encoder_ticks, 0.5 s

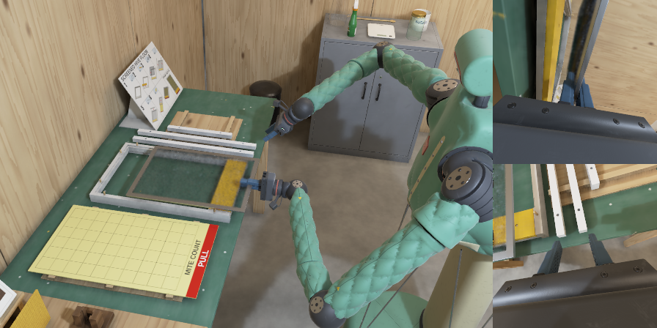R joints 68 73 -86 125 -146 59 69, 721 -378 114, 67 -1 -74, 0 -100 0, 48. L joints 38 21 -72 107 -47 -75 -8, 766 -78 83, 100 0 2, -2 0 100, 6. Torso joints 713. Base. Camera 510 1247 1244, 14 -77 -62, -98 -20 2
2824,2873,1066,3473,391,2718,2832,48,2480,2282,1224,3266,1517,1194,1961,6,713,0,0,2048

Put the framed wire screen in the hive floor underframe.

2824,2872,1066,3473,390,2718,2833,48,2477,2247,1212,3226,1488,1199,1976,0,713,0,0,2048
